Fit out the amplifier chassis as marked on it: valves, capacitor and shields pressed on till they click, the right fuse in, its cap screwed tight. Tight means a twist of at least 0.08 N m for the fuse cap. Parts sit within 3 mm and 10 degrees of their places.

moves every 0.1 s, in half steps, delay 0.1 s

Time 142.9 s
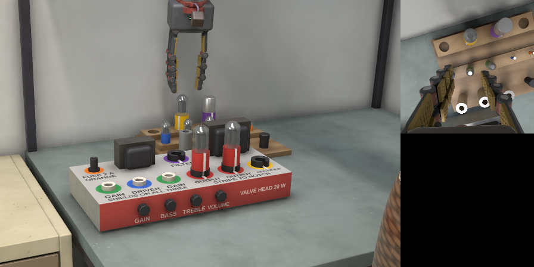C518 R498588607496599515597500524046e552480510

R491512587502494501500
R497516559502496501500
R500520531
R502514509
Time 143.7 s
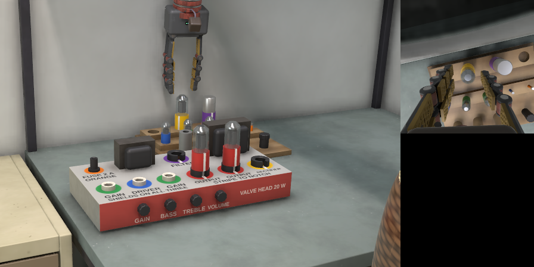C518 R496593624496599515596500528046e550507522

hold
hold
hold
hold
R506494491
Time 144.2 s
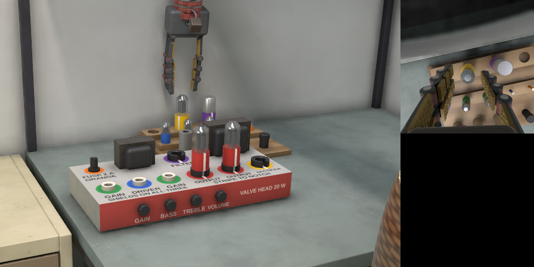C518 R496594624495599515596500528046e550507522

hold
hold
hold
hold
R505520495
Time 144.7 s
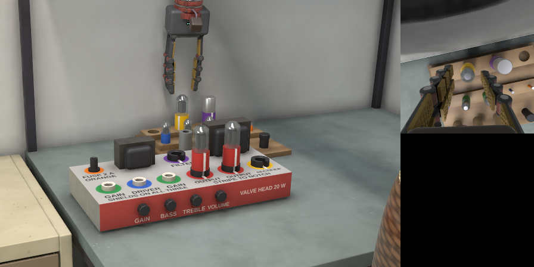C518 R496593623495599515596500528046e551505522

R508546494
R508578494
R505584497
R503578495
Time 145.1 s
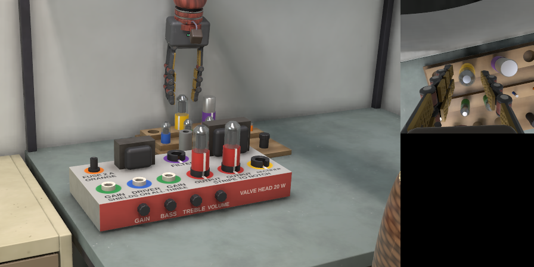C518 R496602623495599515596500528046e550510523

R503556495502500501476
R505526495
R505508495
hold
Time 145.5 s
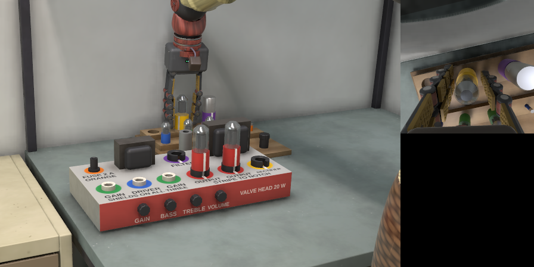C518 R496615623496599515596500528046e550518523

hold
hold
hold
hold
